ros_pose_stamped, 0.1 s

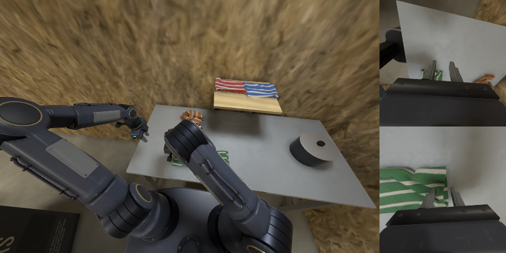R 385 157 26, -1 3 -100, -8 100 4, 40. L 416 325 162, 6 -12 -99, 99 10 5, 32. Base. Head 8 52. Camera 47 13 791, 61 8 -79, 14 -99 0
right_pose: {position: {x: 0.3848, y: 0.1571, z: 0.0262}, orientation: {x: 0.039, y: -0.999, z: -0.017, w: 0.003}}
right_gripper: {position: 0.0401}
left_pose: {position: {x: 0.4157, y: 0.3251, z: 0.1616}, orientation: {x: 0.672, y: 0.738, z: -0.023, w: 0.062}}
left_gripper: {position: 0.0325}
base: {forward: 0.0000, left: 0.0000, turn_left: 0.000}
head: {pan: 0.140, tilt: 0.907}

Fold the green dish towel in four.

right_pose: {position: {x: 0.3848, y: 0.1569, z: 0.0204}, orientation: {x: 0.038, y: -0.999, z: -0.018, w: 0.003}}
left_pose: {position: {x: 0.4157, y: 0.3249, z: 0.1616}, orientation: {x: 0.672, y: 0.738, z: -0.023, w: 0.062}}
base: {forward: 0.0000, left: 0.0001, turn_left: 0.000}
head: {pan: 0.138, tilt: 0.907}
